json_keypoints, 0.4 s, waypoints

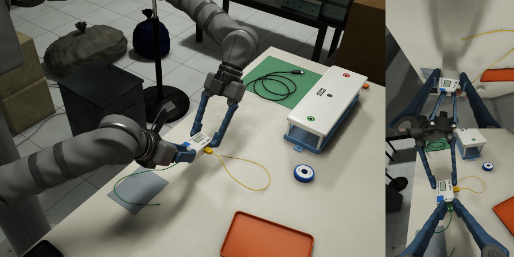R 550 268 110, 5 73 -68, 100 -1 7, 14. L 541 359 95, 6 -59 -80, 100 0 7, 49. Camera 975 -219 784, -47 57 -67, 77 64 1
{"right": {"points": [543.4, 180.8, 192.6, 532.6, 268.1, 109.2, 566.9, 267.9, 111.6]}, "left": {"points": [534.2, 430.4, 191.0, 575.5, 359.2, 97.1, 506.8, 359.0, 92.3]}}

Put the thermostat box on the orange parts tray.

{"right": {"points": [542.3, 185.5, 191.7, 538.6, 273.6, 109.7, 558.6, 273.5, 111.1]}, "left": {"points": [533.7, 425.7, 190.5, 569.6, 353.3, 97.0, 510.5, 353.5, 93.0]}}
